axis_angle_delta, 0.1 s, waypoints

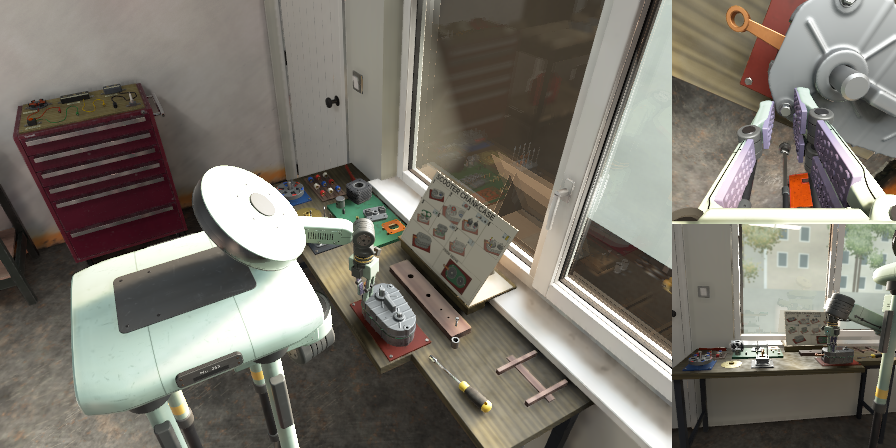R 506 211 99, 0 0 -100, 46 -89 0, 18. Base. Camera -6 -764 1209, 32 73 -60, 90 -43 -4

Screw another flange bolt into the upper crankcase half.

position: 0.0 0.0 0.0; rotation: 0.00 0.00 1.00 42.2
base: 0.0 0.0 0.0
